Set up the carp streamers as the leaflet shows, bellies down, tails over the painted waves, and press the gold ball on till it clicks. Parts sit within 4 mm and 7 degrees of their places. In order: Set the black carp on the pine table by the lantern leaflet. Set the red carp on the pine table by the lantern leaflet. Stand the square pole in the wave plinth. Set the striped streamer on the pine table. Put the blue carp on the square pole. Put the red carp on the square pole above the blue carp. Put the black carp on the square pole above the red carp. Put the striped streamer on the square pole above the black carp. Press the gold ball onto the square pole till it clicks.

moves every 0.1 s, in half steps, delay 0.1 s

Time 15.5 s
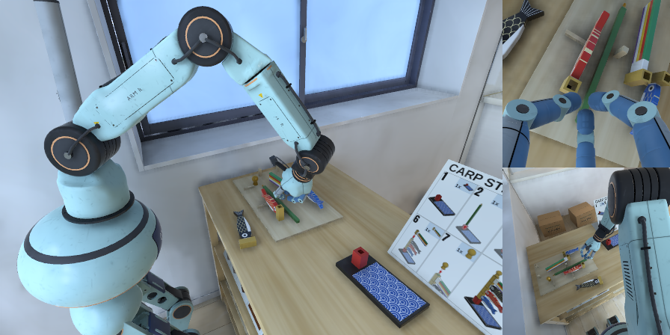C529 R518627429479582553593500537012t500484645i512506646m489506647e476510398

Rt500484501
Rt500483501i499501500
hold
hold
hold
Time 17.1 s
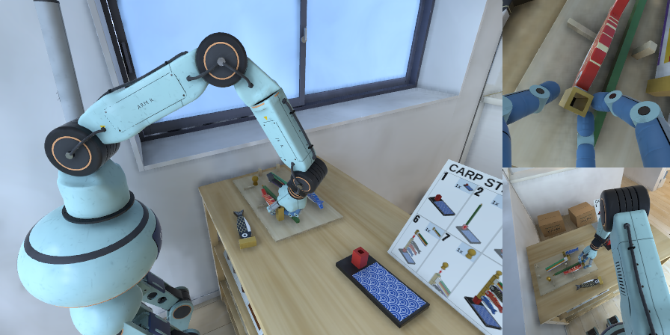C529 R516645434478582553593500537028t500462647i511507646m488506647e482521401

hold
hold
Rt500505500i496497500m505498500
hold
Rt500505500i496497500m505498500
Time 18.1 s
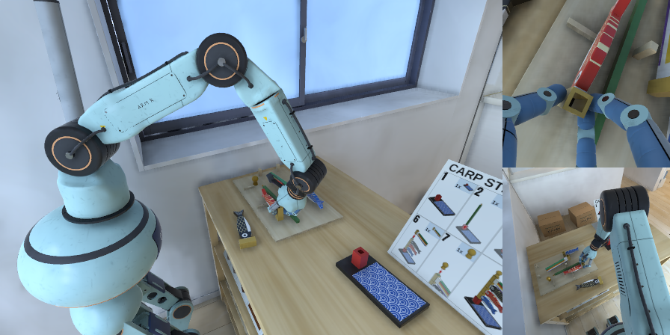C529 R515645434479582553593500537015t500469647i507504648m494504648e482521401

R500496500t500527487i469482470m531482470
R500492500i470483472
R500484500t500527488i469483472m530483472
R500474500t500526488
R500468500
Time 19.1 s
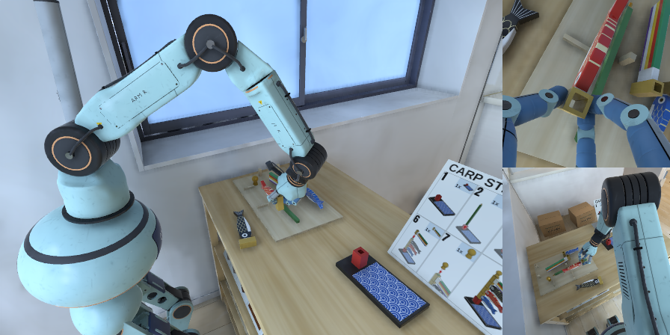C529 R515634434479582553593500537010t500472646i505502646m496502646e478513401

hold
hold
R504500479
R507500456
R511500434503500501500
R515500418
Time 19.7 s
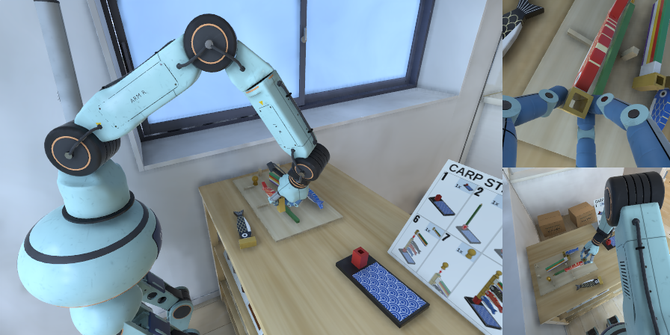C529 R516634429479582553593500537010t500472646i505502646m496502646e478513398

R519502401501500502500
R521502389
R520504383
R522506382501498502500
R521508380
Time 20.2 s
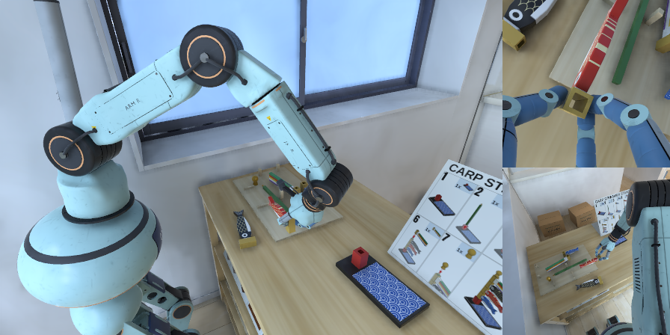C529 R521634402478581554593501537010t500472646i505502646m496502646e480518383

R523512384
R520518392
R517524402
R513536434501500502500
R508548462
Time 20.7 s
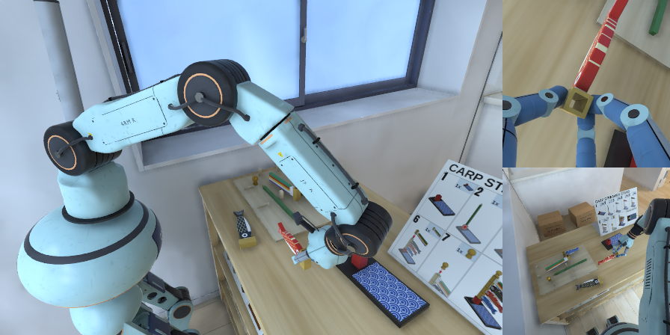C529 R527638372477581554593501538010t500472646i505502646m496502646e482531366

R503546486
R500534496
R500518500
hold
hold
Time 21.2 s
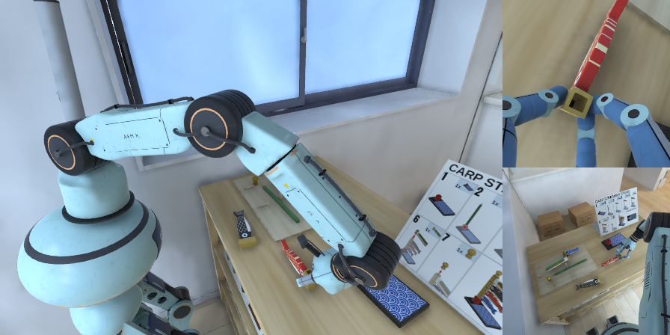C529 R528647367476580555593502538010t500472646i505502646m496502646e483542362

hold
R500502500
R500504500497500499500
R500506500
R500500500500500500500
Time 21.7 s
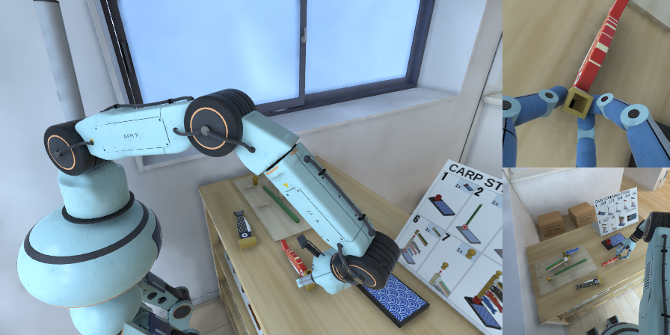C529 R528648367476581554593502538010t500472646i505502646m496502646e483542362

hold
hold
hold
hold
hold
Rt500491500i499500497m501499497
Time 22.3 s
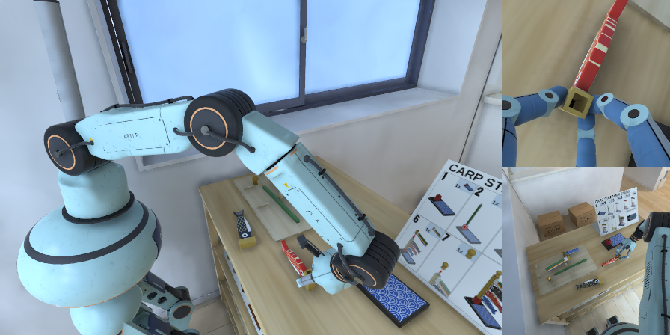C529 R528647367476581554593502538010t500472646i505502646m496502646e483542362

Rt500486500i506504501m493504501
Rt500484500
Rt500491500
Rt500501501
Rt500506501i501501500
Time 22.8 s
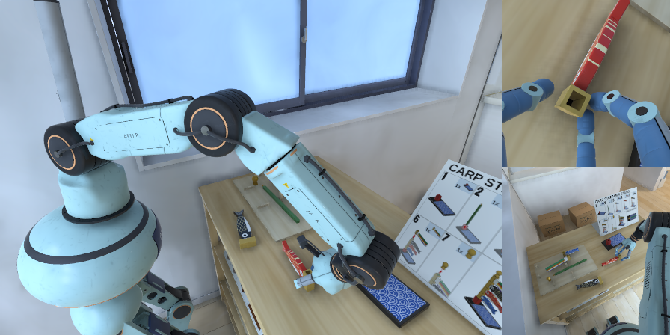C529 R528648367476581554593502538030t500456646i511506647m489506647e483542362

Rm499501500
Rt500503500
hold
hold
R502478495t500508500i515509500m486508500
R504454490497500499500
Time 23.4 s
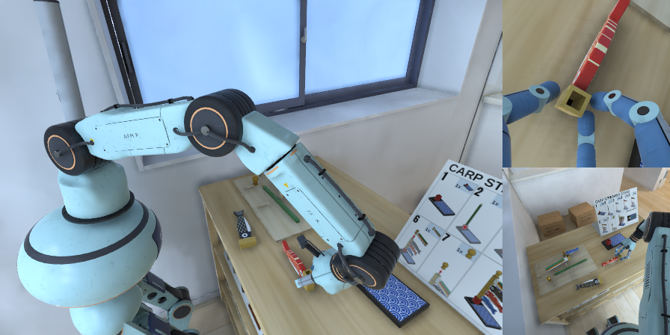C529 R528648367476581554593502538027t500462647i511506647m488507647e483542362

R512436497495500498500i512507500
R516430517490500496500
R519444561484498492500
R519460603478498490500
R513476623476498490500
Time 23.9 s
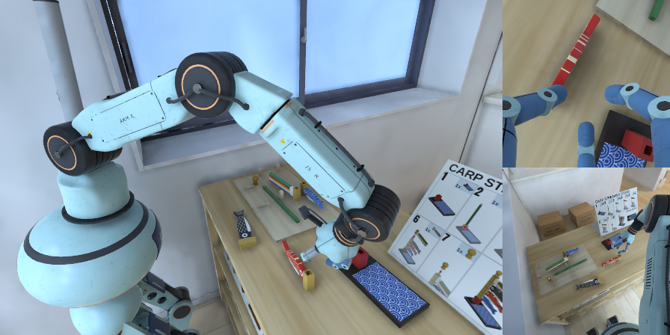C529 R532632374480587546592501538044t500470647i526515647m475515647e481527369

R505482630476498490500
R497486627476498490500
R490488630476498490500
R483492629478498490500
R476496627478498490500
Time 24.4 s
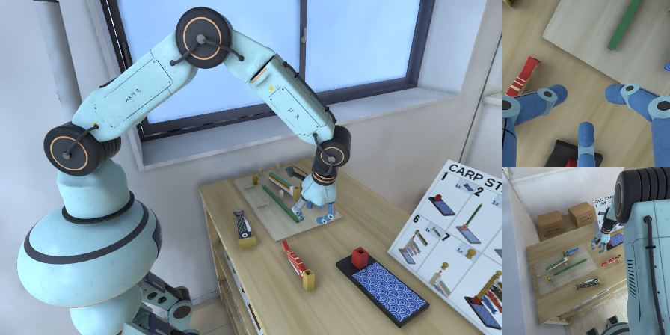C529 R531628408488596524592501539044t500470647i526515647m474515647e477510394

R470500624478500490500
R465502619480500489500
R463506602481498491500
R465512586484498492500
R474520561487500495500
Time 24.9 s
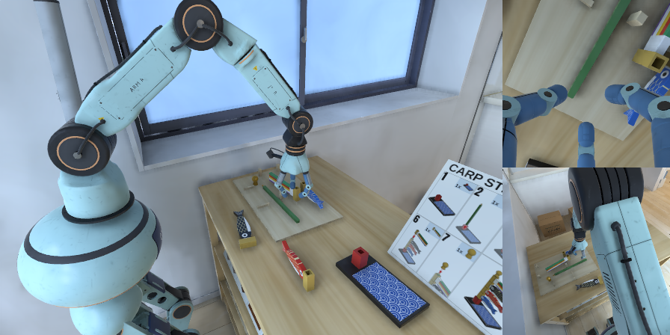C529 R523629438498600505591500541044t500470647i526515647m474515647e469503417

R481522538492500497500
R490514517
R496506506499500498500
hold
hold
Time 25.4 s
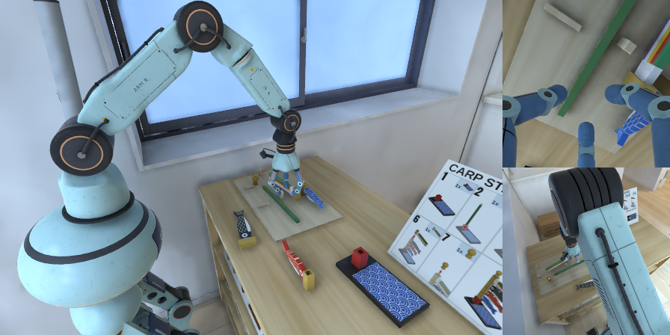C529 R520633446500600500591500541044t500470647i526515647m474515647e467505424

R500524500501498502500
R501550502
R503566501
R501566502
R498556501
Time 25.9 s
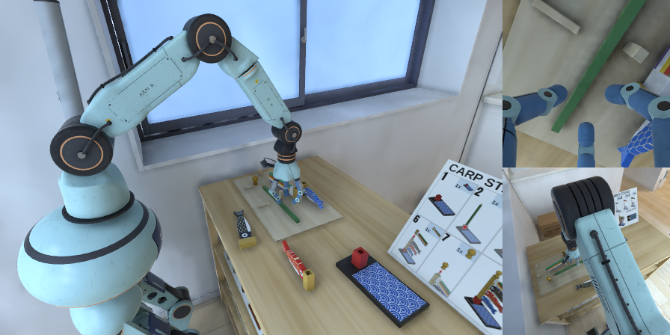C529 R520642446499600500591501541044t500470647i526515647m474515647e471511426

R500540500
R500520500
R500506500
R500500500
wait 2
R500502500
R500504500
R500500500
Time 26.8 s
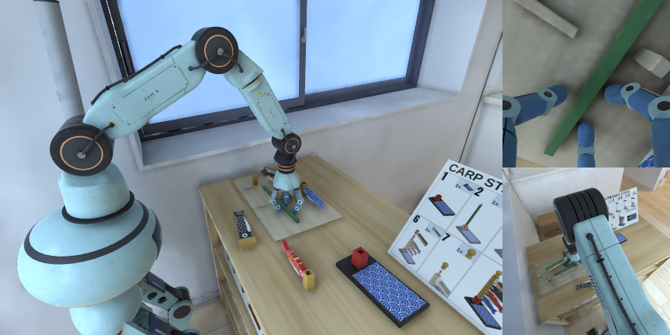C529 R520651446500600500591500541044t500470647i526515647m475515647e474517427

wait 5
Rt500502500i498499500m502499500
Rt500505500i496497500m505497500
Ri496497500
Rt500505500i496497500m505497500
Rt500505500i495498500m505497500
Rt500505500i495498500m505497500
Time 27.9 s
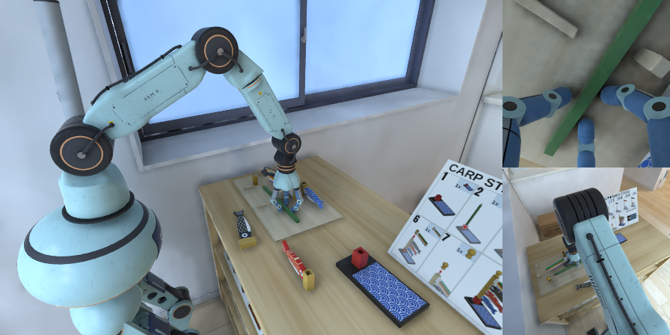C529 R520651446500600500591500541034t500475647i522512647m479512647e474517427

Rt500505500i495498500m505497500
Rt500505500i495497500m505497500
Rt500505500i495497500m505497500
R500500500t500499500i495497500m506497500
Rt500499500i495497500m506497499
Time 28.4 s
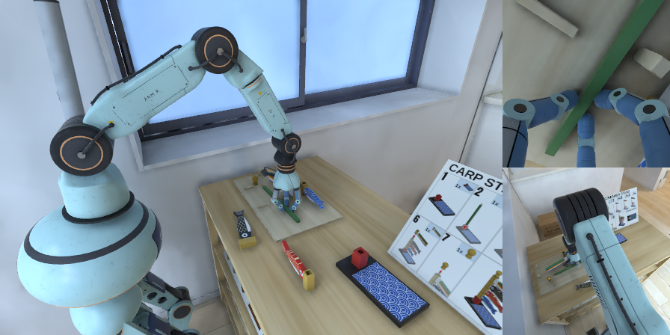C529 R520651446500600500591500541019t500482647i515509647m485509647e474517427

Ri500499500m507496499
Rt500508497i492495495m509494495
Rt500518492i481488487m518489487
Rt500527485i472483477m526483477
R500494500t500526484i475484478m525483477
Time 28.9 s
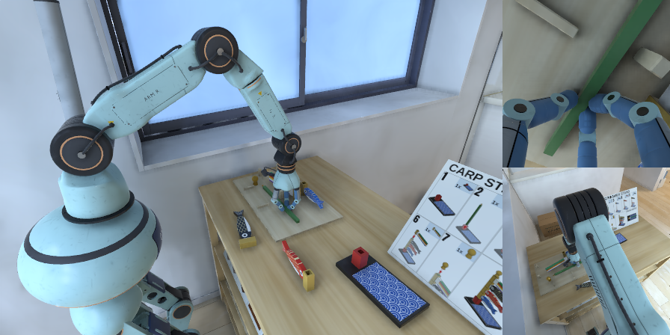C529 R520651446500600500591500541010t500482647i509506645m493506646e474517427

R500486500t500526484i475483478m525483477
R500476500
R500470500
R500464500
R500458500
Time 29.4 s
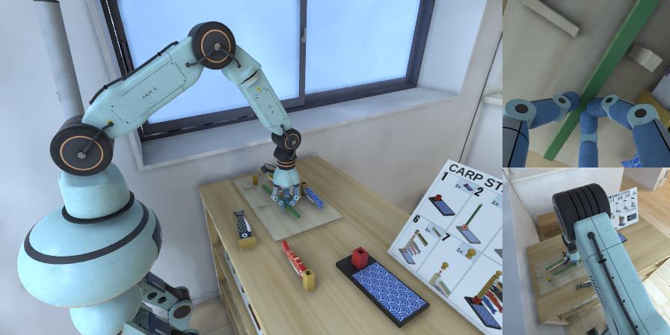C529 R520647446500600500591500541005t500484646i505506644m495506644e473514427

R500460500
R500464500
R500476500
hold
hold
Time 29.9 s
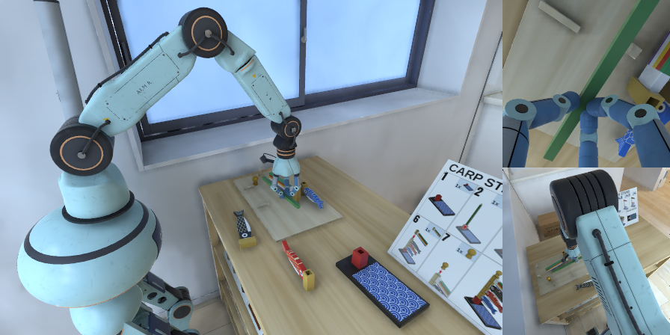C529 R520637446500600500591500541005t500484646i505506644m495506644e469508425

R501498497497492503500
R501494493493482505500
R502490488490470507500
R504488483486464508500
R505482476482458510500
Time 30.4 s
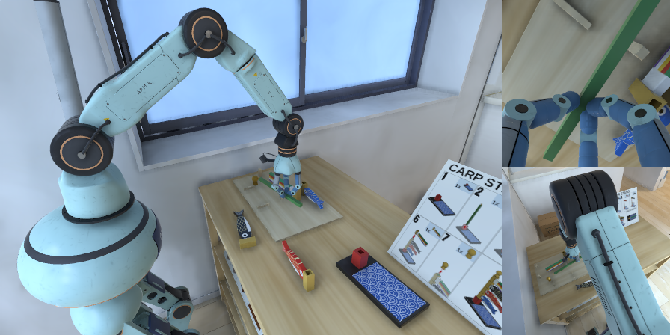C529 R520636445498600496587504549005t500484646i505506644m495506644e469508425

R507480471481452512500
R508476468480450515500
R509476466478452516500
R511476465478452516500
R511478465478452516500
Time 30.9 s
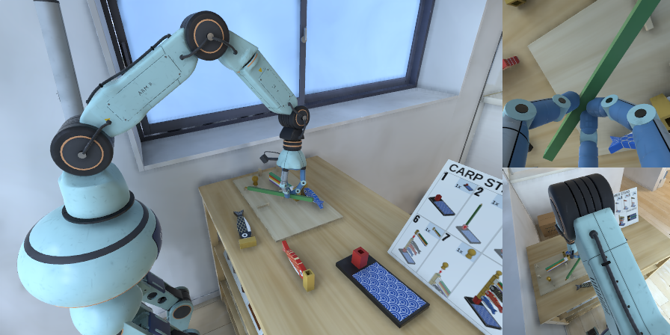C529 R522631437492597478557523579005t500484646i505506644m495506644e470510426

R513478464479452517500
R514478461478454520500
R516478461478454520500
R517480463476454521500
R517480463476456521500
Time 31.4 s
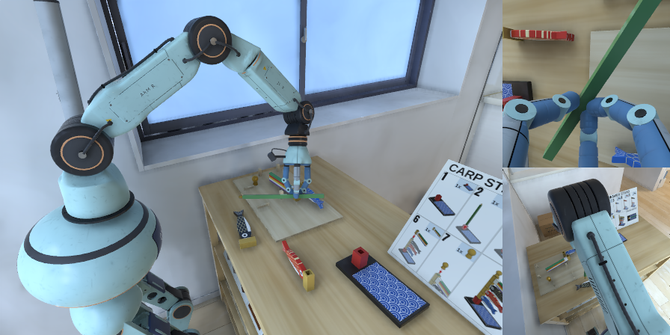C529 R526624425491588454509547588005t500484646i505506644m495506644e471512428

R519482462474456522500
R520482461475456523500
R521484463473458524500
R523484462471458525500i476483479
R523486462471460525500
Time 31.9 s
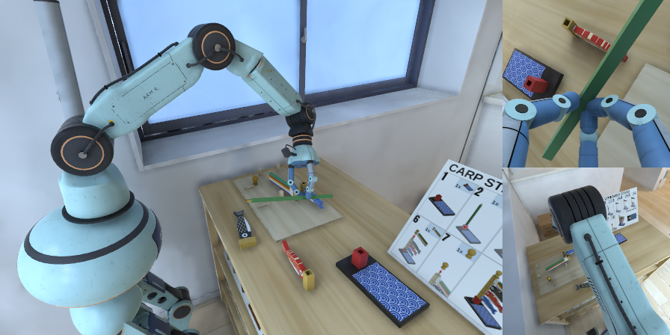C529 R531618414497574433464562570005t500484646i505506644m495506644e473516429

R523488462471462525500
R523488462470462526500
R526490463468462527500
R528492464468464527500
R528494464466466527500
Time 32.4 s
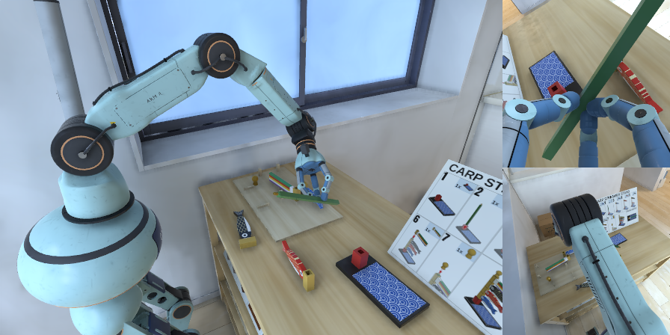C529 R538614403509554416429562532005t500484646i505506644m495506644e475521430

R530494463466466527500
R530496463464468528500
R530498463462470529500
R532502467461472527500
R534504468461472525500
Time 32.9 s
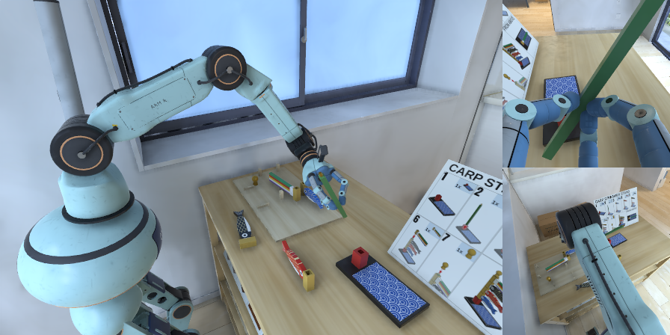C529 R547612393524530408410543491005t500484646i505506644m495506644e479529429

R532508469459474526500
R531510470459476526500
R527512476464480522500
R523514482468484518500
R517518489477488512500
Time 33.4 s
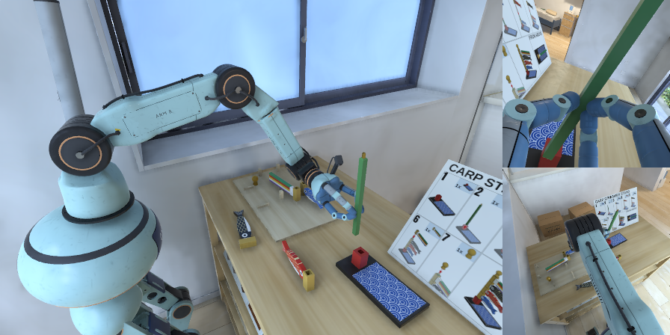C529 R556613385541504409409512460005t500484646i505506644m495506644e484540426

R510518492483490507500
R504512494491494504500
hold
hold
hold
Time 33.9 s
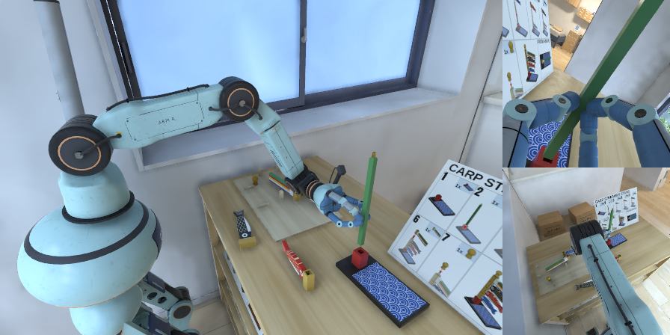C529 R559617383547495412412500453005t500484646i505506644m495506644e485547425

R500502500
R500504496
R501506493
R501508493
R500508494501500502500
R500506494
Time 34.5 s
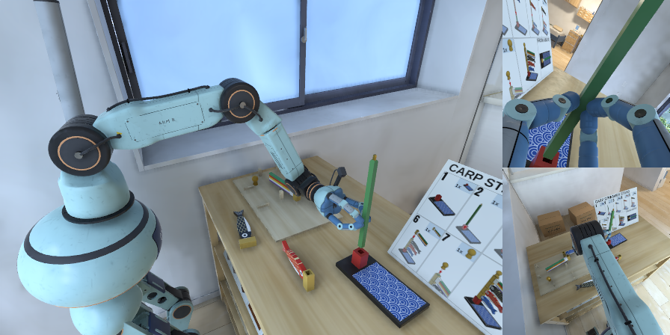C529 R559618382547495412412500453005t500484646i505506644m495506644e486548424

R500506494
R501506493
R502508495501500502500
R501510497
R499510498
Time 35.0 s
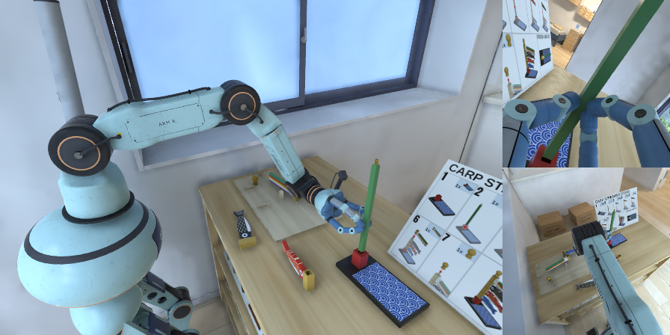C529 R559620380547496412412499453005t500484646i505506644m495506644e486549423

R499512498
R500512500
R500512500
R500510500
R500510500
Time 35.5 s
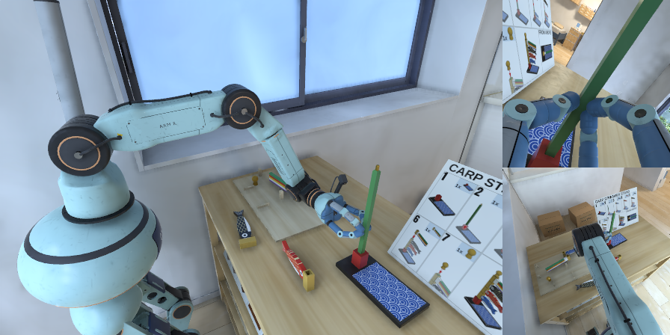C529 R559623380547496412412499453005t500484646i505506644m495506644e487552423

R500510500
R500512500
R500512500
R500512500
R500512500
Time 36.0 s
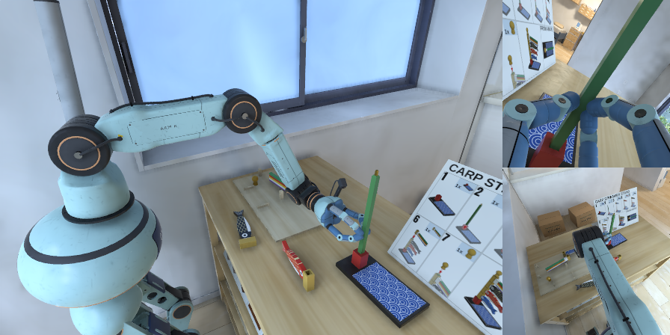C529 R559626380547496412412499453005t500484646i505506644m495506644e487555423

R500512500
R500510500
R500510500
R500510500
R500512500
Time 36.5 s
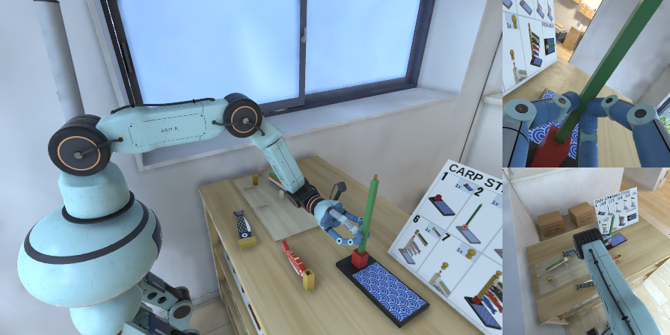C529 R560629380547496412412499453005t500484646i505506644m495506644e487558423

R500512500
R499512498
R499510498
R500512500
R500500500
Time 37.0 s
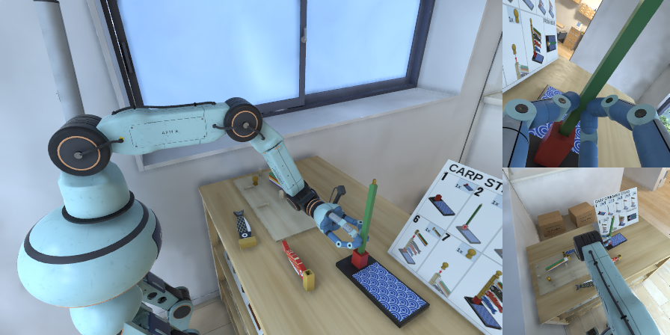C529 R559632380547496412412499453005t500484646i505506644m495506644e487561423

hold
hold
hold
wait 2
Rt500518490i483487487m518486486
Rt500489499i507501503m493501503
